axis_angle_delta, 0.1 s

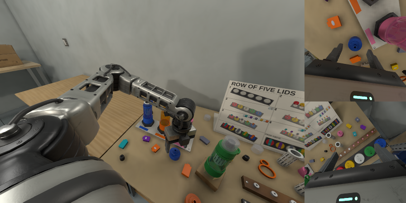R 461 -359 1109, 49 -9 -87, -17 -99 0, 110. L 364 170 864, 0 0 -100, 86 -50 0, 73. Base. Head 44 33. Camera 103 62 1277, 60 58 -55, 70 -71 0

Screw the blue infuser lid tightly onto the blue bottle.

right position: 0.0 0.0 0.0
left position: 0.0 0.0 -1.2
base: 0.0 0.0 0.0
